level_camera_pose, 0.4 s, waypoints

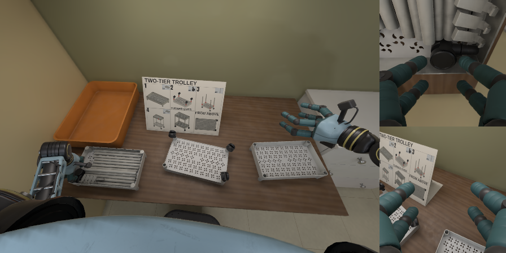R 343 385 304, -41 41 81, 89 0 45, 69, tips 19 -43 131, 19 43 131, -19 43 131, -19 -43 131. L -529 678 215, -34 94 -1, -7 -3 -100, 38, tips 19 27 131, 19 -27 131, -19 -28 131, -19 28 131. Base. Head 8 56. Camera 749, 0 83 56, 100 0 0
R586596326459541581589500545069t500500500i500500500m500500500r500500500 L368670304466594499493497400038t500500500i500500500m500500500r500500500 B500500500 E500500

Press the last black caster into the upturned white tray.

L368670312466594500493497400039t500501500i500499500
